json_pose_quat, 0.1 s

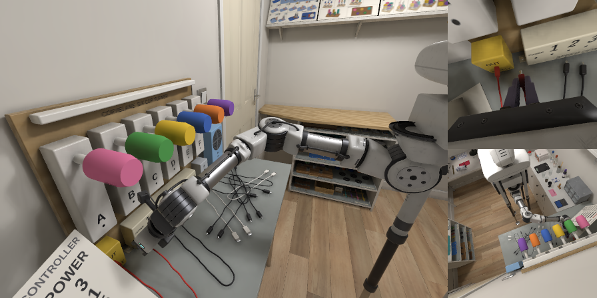R 874 330 913, 62 -1 -79, -2 -100 0, 12. Base. Camera 503 604 1391, 36 -83 -43, -92 -39 -2
{"arm": {"position": [0.874, 0.330, 0.913], "rotation": [0.002, 0.945, -0.008, 0.327], "gripper": 0.012}, "base": [0.000, 0.000, 0.000]}

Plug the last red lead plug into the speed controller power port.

{"arm": {"position": [0.878, 0.319, 0.910], "rotation": [0.002, 0.946, -0.008, 0.323], "gripper": 0.000}}
